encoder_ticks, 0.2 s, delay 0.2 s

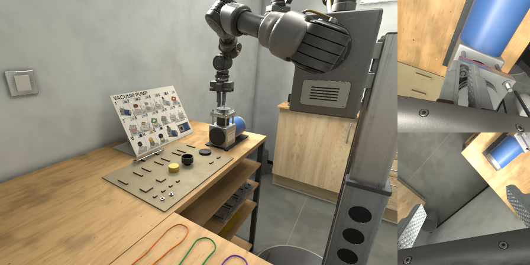R joints 169 38 -125 120 -83 60 -172, 338 -302 532, 0 0 -100, 53 85 1, 110. L joints 111 -18 -122 75 -57 29 -77, 511 -88 195, 0 0 -100, -99 -13 0, 12. Torso joints 822. Base. Camera -9 886 444, 53 -78 -34, -83 -56 0
3976,2475,625,3411,1103,2731,92,110,3310,1843,659,2900,1403,2374,1175,12,822,0,0,2048

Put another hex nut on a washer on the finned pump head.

3976,2475,625,3411,1102,2732,91,110,3316,1845,656,2916,1413,2372,599,8,822,0,0,2048
